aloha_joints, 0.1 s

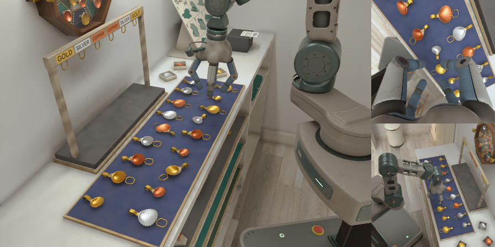R joints 78 -46 -2 128 -4 51 80, 351 -304 137, 6 1 -100, -32 -95 -3, 56, tips 0 -38 157, 37 0 157, 0 37 157, -37 0 157. Torso joints 513. Base. Camera 557 597 631, -11 -82 -57, -99 15 -2
[1.360, -0.806, -0.035, 2.238, -0.063, 0.887, 1.393, 0.35, 0.000, -0.038, 0.157, 0.037, 0.000, 0.157, 0.000, 0.037, 0.157, -0.037, 0.000, 0.157, 0.513, 0.000, 0.000, 0.000]

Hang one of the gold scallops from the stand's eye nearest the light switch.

[1.317, -0.701, 0.042, 2.255, -0.023, 0.795, 1.700, 0.36, 0.000, -0.039, 0.158, 0.038, 0.000, 0.158, 0.000, 0.038, 0.158, -0.038, 0.000, 0.158, 0.513, 0.000, 0.000, 0.000]
